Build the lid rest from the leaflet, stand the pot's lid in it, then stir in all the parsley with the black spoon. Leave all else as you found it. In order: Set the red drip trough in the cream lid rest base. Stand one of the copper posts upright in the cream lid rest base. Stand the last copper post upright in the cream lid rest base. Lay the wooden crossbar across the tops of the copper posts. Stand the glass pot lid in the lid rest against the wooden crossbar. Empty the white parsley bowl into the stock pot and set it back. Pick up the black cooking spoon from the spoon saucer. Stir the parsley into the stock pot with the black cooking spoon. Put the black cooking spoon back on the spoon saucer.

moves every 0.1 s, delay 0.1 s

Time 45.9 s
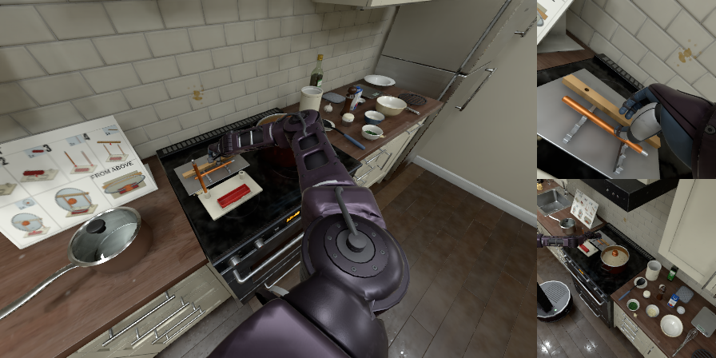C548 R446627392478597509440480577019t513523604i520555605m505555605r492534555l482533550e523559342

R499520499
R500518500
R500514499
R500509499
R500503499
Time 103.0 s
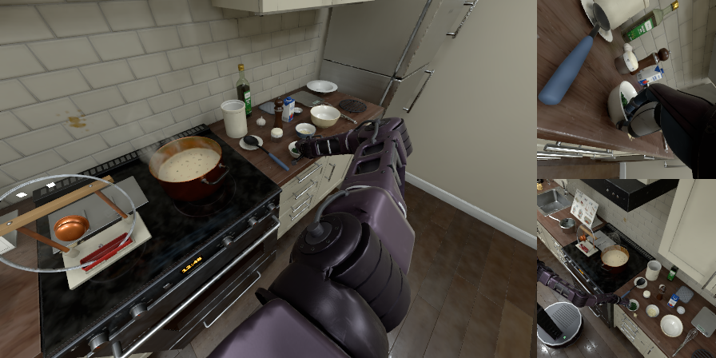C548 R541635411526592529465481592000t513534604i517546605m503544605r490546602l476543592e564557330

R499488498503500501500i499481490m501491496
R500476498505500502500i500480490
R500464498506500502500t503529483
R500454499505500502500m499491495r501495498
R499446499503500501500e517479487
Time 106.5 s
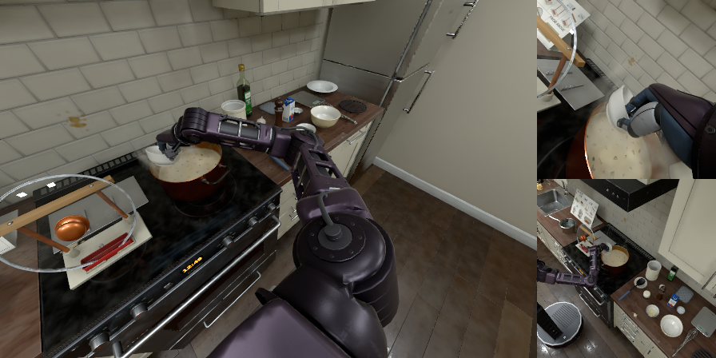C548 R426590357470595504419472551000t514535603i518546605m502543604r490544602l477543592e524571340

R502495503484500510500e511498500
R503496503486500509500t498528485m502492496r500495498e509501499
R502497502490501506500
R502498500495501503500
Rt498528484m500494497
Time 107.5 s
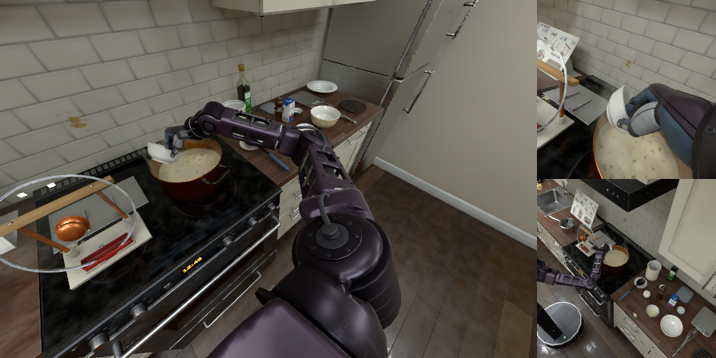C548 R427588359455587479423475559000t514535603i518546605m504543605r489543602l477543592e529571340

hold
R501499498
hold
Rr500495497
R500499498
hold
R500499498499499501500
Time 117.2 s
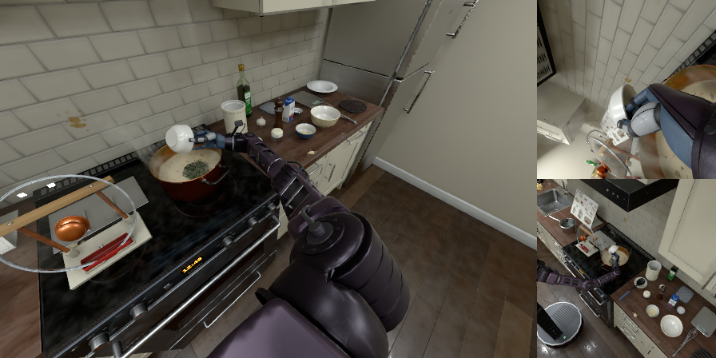C548 R437587376431472433429511569000t513534604i518546605m503543605r490544602l477543592e516592331

hold
Rm500496498
hold
hold
hold
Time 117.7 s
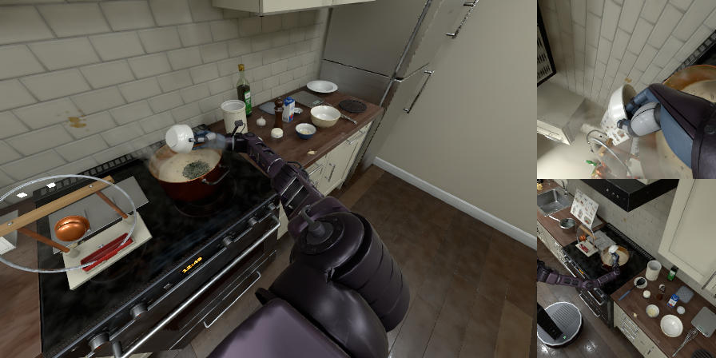C548 R437587376431472433429511569000t513534604i518546605m504543605r490543602l477543592e516592331

hold
hold
hold
hold
hold
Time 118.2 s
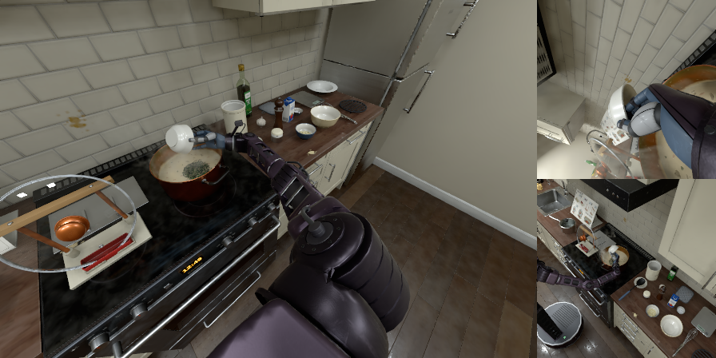C548 R437587376431472433429511569000t513534604i518546605m504543605r490543602l477543592e516592331

R499498496504500498500
R498497493509500495500t500528485r500497499
R497496491514500493500
R496495490516500491500
R495495489518500491500
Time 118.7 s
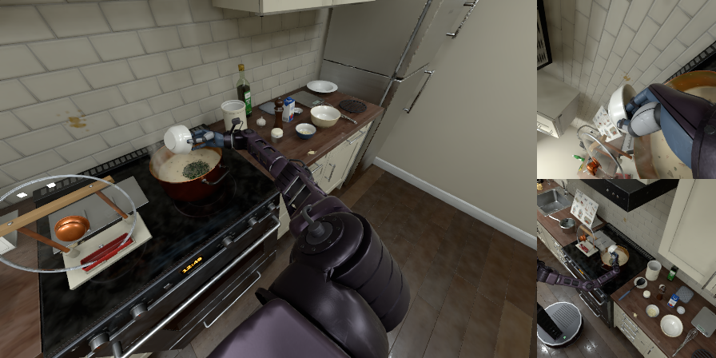C548 R436587374430487430429507570000t513534604i518546605m504543605r490543602l477543592e519591331

R495495488518500491500
R495495489518500491500
R495495489518500490500
R495495488518500490500
R495496488518500491500
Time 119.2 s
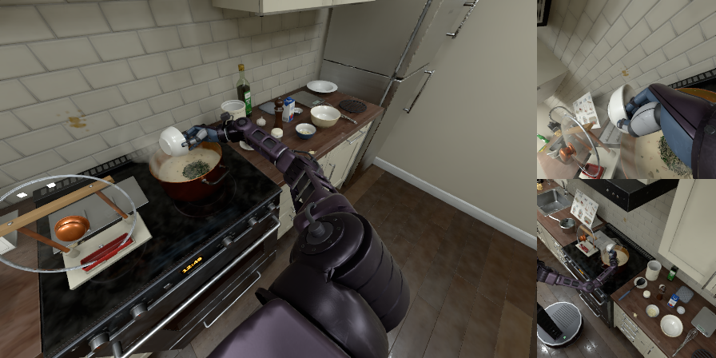C548 R433587369430521432430497571000t513534604i518546605m504543605r490543602l477543592e525587334

R495496489518500491500
R495496489518500491500
R495497489518500491500
R496499489518500491500
R496499489518500490500
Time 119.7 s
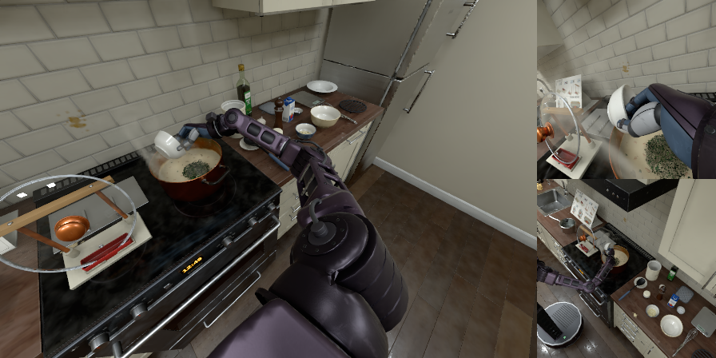C548 R430587364437555445428486568000t513534604i518546605m504544605r490544602l477543592e530579337

R496498489518500490500
R495499489518500491500
R495499489518500491500
R494499489518499491500
R495499489518499491500
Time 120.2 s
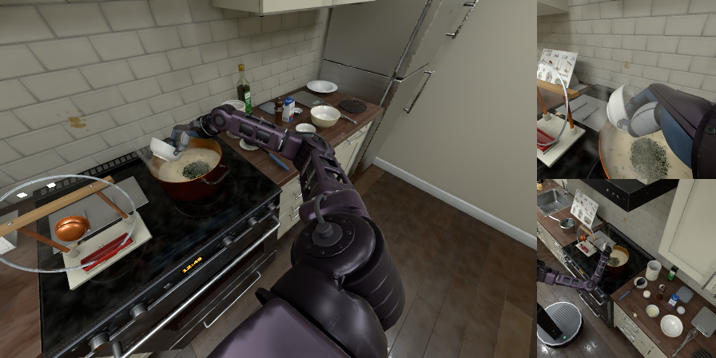C548 R429587361447577463425479563000t513534604i518546605m504544605r490544602l477543592e530575338

R495500489518500491500
R496501490518500490500
R497501492518500490500
R497502493518500491500
R497503493518500491500t501528485r500495498
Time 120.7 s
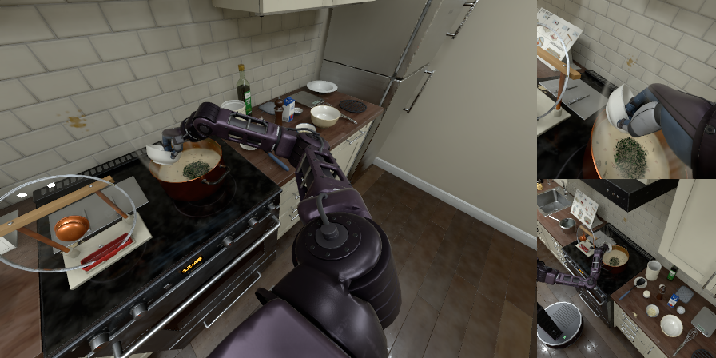C548 R427589358462592490421474555000t513534604i518545605m504544605r489544602l476543592e527572340

R497503493518500491500
R498503493518500490500e489497501
R501503495518501491500e492497501
R515502502515503492500e505496501
R531502511511506493500e521494501
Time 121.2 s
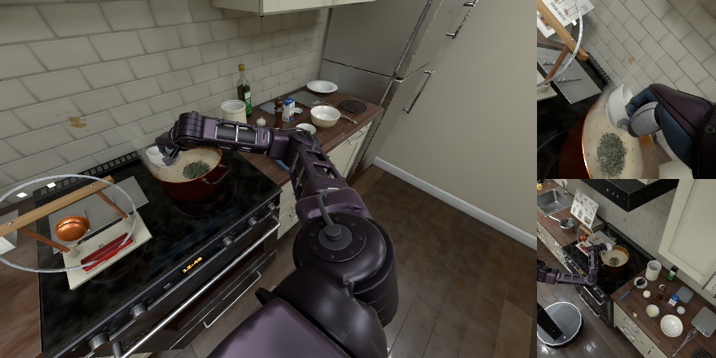C548 R429591357479595522417471547000t513534604i518545605m504544605r488544602l477543592e523571340

R545501519507509494500e534491500
R550500522504510496500e541489498
R551499522502510498500e542485496
R551500523502510498500
R550499523502510498500r502494497
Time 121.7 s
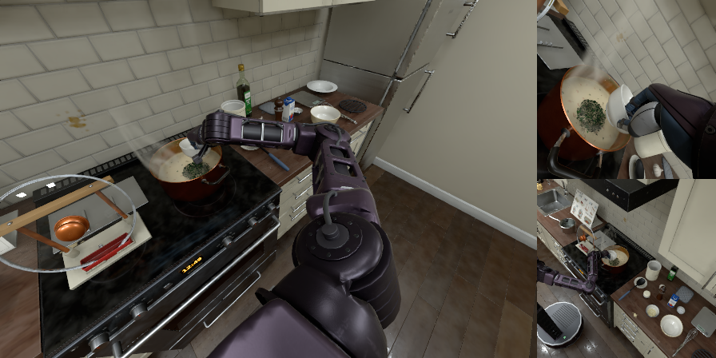C548 R450591367489594531423473557000t513534604i518545605m504544605r488544602l477543592e538566339

R551499524502510498500
R550499523502510498500
R551499523502510497500
R551499523502510497500
R551500524502510497500
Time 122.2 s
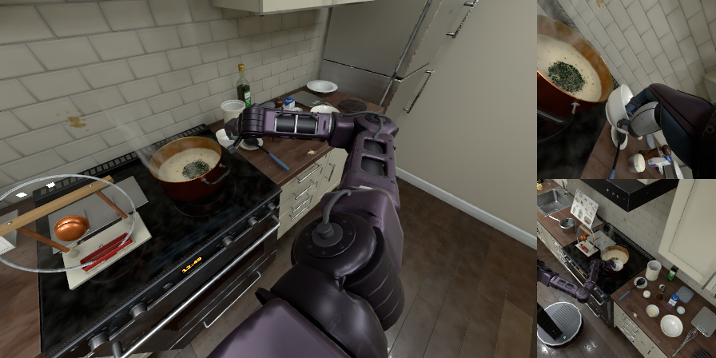C548 R476591380499594535433473569000t513534604i518545605m504544605r490544602l477543592e557557334

R550500524502511498500
R550500524502511498500
R550499524502510498500
R550499524502510497500
R550500524502510497500
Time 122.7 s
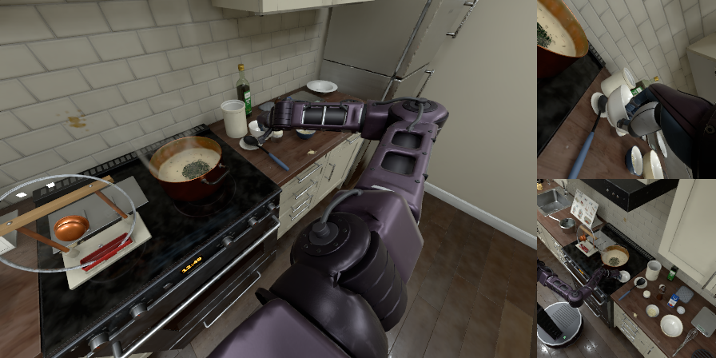C548 R503592392509592537445473579000t513534604i518545605m504544605r490544602l477543592e569546326

R550500524502510498500
R550499524502510498500
R549500523502510498500
R549503523503510497500
R545510522503510498500
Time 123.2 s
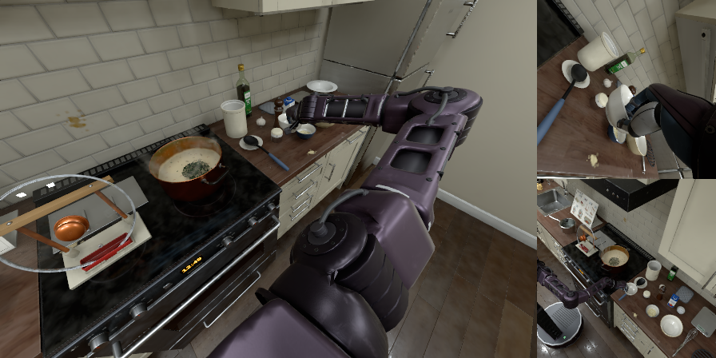C548 R531593406520591537460473587000t513534604i518545605m504544605r490544602l477543592e574538320

R533526516502507498500
R518543508501504499500
R506554503500502499500
R501556500
R498553499499500499500
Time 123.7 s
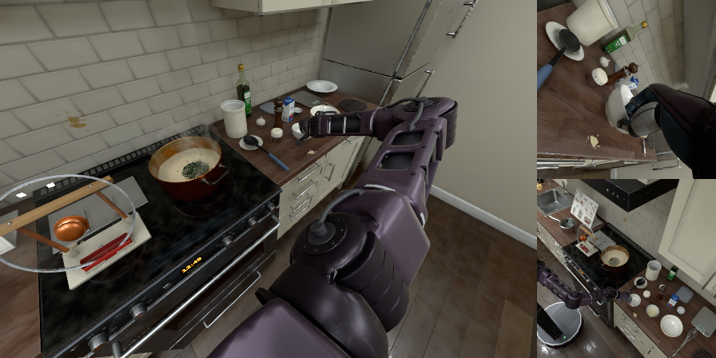C548 R541611411524590537466472590000t513534604i518545605m504544605r490544602l477543592e572544323

R498549498498500499500
R499540499497500499500
R499531499497500499500t501527485m499495497r501493496
R499520499498500499500
R499511499499500499500
